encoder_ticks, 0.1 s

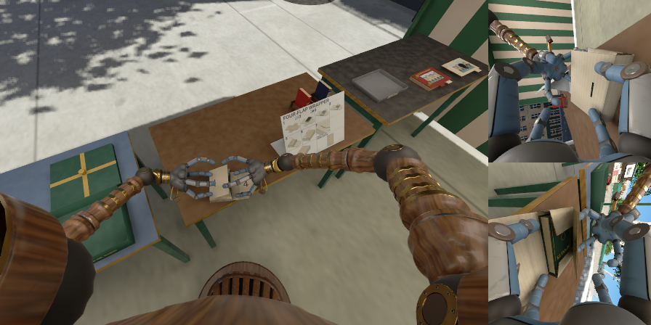R joints 27 64 -129 72 -2 37 97, 575 111 72, -17 90 -41, 65 41 64, 158, tips 0 -88 179, 90 0 179, 0 90 179, -89 2 179. L joints 87 45 -115 81 132 -61 -65, 550 208 107, 18 -96 -23, -73 3 -68, 131, tips 0 76 179, 76 0 179, 0 -75 179, -76 0 178. Torso joints 557. Base. Camera 106 8 949, 55 5 -84, 9 -100 0
2351,2777,586,2866,2023,2464,3148,158,0,-88,179,90,0,179,0,90,179,-89,2,179,3035,2562,742,2974,3545,1349,1312,131,0,76,179,76,0,179,0,-75,179,-76,0,178,557,0,0,2048

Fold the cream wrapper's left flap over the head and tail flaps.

2353,2770,589,2860,2021,2467,3140,164,0,-93,178,90,0,179,0,90,179,-90,-3,179,3034,2557,742,2977,3539,1358,1313,134,0,78,179,76,0,179,0,-75,179,-75,0,179,557,0,0,2048
